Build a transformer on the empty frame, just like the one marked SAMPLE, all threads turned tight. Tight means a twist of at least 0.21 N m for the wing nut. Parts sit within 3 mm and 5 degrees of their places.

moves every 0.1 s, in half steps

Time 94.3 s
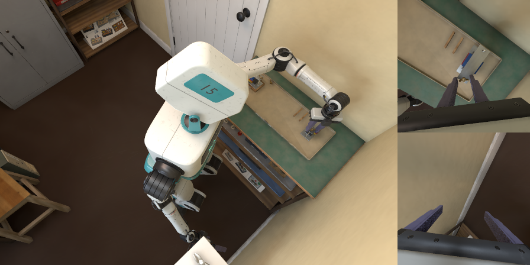C566 R529905250562577485435562544128e459795299 L644786381500600500600500499037e593720436

L500500500500436500500
L500500500500478500500
hold
hold
L500500500500500500463
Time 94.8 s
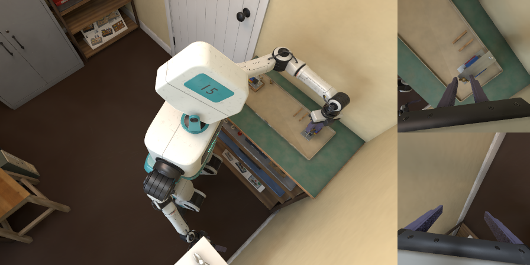C566 R529905250562577485435562544128e459795300 L644786381500600500598500518037e592720436

hold
hold
hold
L500500500500508500500
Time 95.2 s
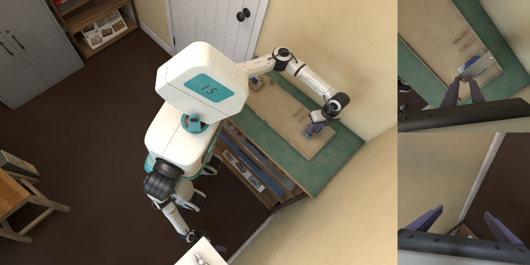C566 R529905250562577485435562544128e459795300 L644786381500600500598500517028e592720436

L500500500500548500500
L500500500500590500500
L500500500500608500500
L500500500500612500500
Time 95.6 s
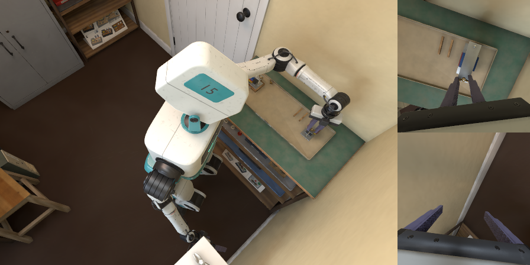C566 R529905250562577485435562544128e459795299 L644786381500600500588500453028e593720436

L500500500500612500500
L500500500500612500500
L500500500500612500500
L500500500500612500500e499492503
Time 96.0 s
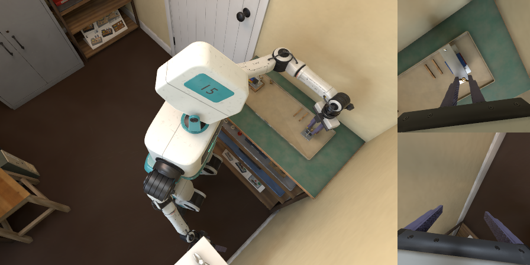C566 R529905250562577485435562544128e459795299 L644786381500600500522500402028e593720436

L500500500500614500500
L500500500500614500500
L500500500500612500500
L500500500500612500500
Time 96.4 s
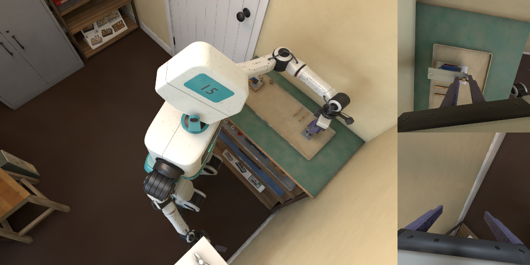C566 R529905250562577485435562544128e459795299 L644786381500600500440500420028e593720435

L500500500500612500500
L499500498500612500500
L499500498498612501500
L499500498498612501500
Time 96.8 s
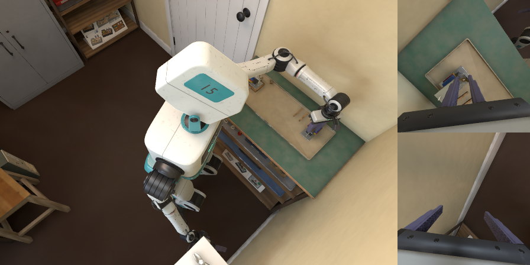C566 R529905250562577485435562544128e459795300 L644786381500600500400500492028e593720436

L500500500500612500500e499494503
L500500500500614500500
L499500498500614500500
L499500498500612500500
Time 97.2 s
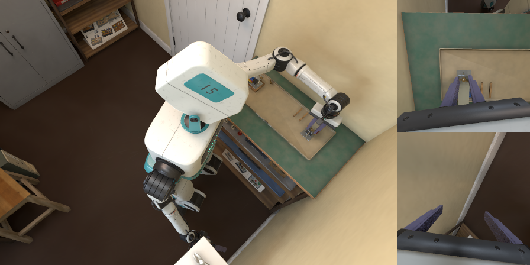C566 R529905250562577485435562544128e459795299 L644786381500600500429500571028e593720436

L499500498500612500500
L499502498500612500500
L499502498500612500500
L499502498500612500500
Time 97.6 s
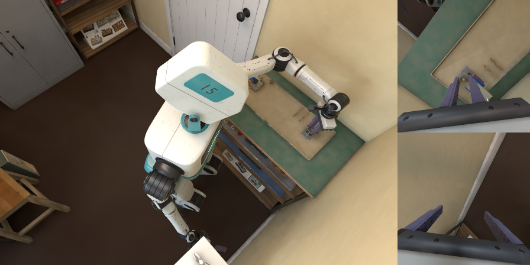C566 R529905250562577485435562544128e459795299 L644786381500600500507500600028e592720436

L499502498501612502500e500494500
L499502498501606502500
L499502498500566500500
hold
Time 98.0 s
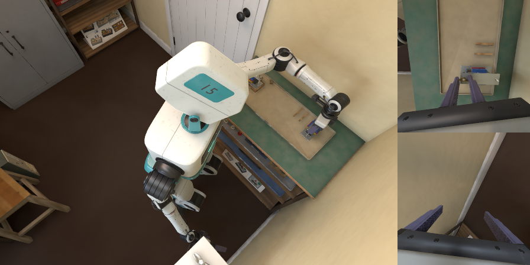C566 R529905250562577485435562544128e459795300 L644786381500600500563500578028e593719436

hold
L499502498500500500500
hold
L499502498500500500510
L499502498500496500500
L499502498500484500500
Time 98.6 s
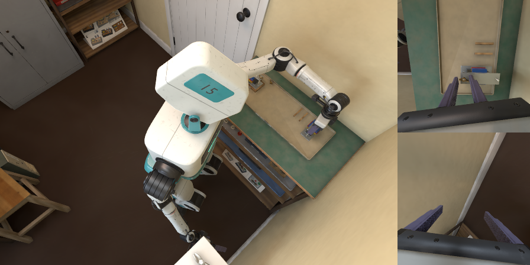C566 R529905250562577485435562544128e459795300 L643786380500600500562500579038e593719436

L500500500500444500500
L501500502500404500500
L501500502500388500500
L500500500500386500500
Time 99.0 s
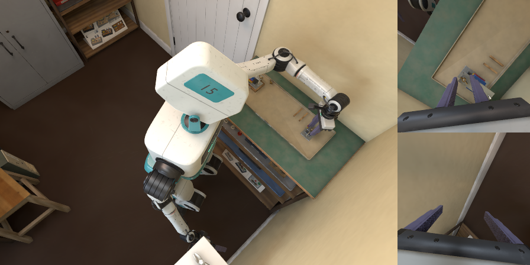C566 R529905250562577485435562544128e459795300 L644786380500600500496500600038e593720436

L500500500500386500500
L500500500500384500500e499496503
L500500500500384500500
L500498500500386500500
